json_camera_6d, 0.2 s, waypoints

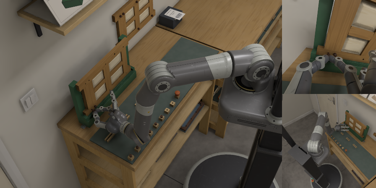R -218 94 1845, -77 -36 53, 59 -73 36, 0, tips 0 -12 176, 30 120 161, 0 8 178, -30 117 164. Base. Camera 1505, -5 -66 -75
{"arm": {"position": [-0.218, 0.094, 1.845], "rotation": [-0.261, -0.584, -0.768, 0.585, -0.729, 0.355], "gripper": 0.000, "thumb": [0.000, -0.012, 0.176], "index": [0.030, 0.120, 0.161], "middle": [0.000, 0.008, 0.178], "ring": [-0.030, 0.117, 0.164]}, "base": [0.000, 0.000, 0.000]}

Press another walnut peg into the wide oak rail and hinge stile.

{"arm": {"position": [-0.225, 0.090, 1.848], "rotation": [-0.261, -0.584, -0.769, 0.585, -0.729, 0.355], "gripper": 0.000, "thumb": [0.000, -0.007, 0.174], "index": [0.030, 0.114, 0.165], "middle": [0.000, 0.000, 0.175], "ring": [-0.030, 0.119, 0.162]}, "base": [0.000, 0.000, 0.000]}
